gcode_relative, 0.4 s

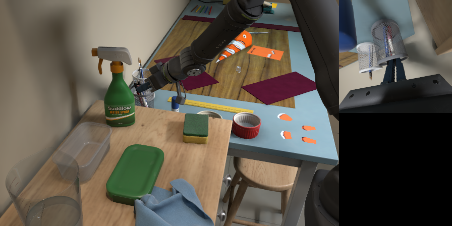R 618 -355 105, 77 -17 -62, 27 96 6, 7. Camera 297 599 676, 19 -81 -55, -97 -24 2

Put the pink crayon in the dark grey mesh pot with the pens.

G91 G1 X-0.6 Y0.7 Z-4.1 A0.0 B0.0 C0.0 S15.7
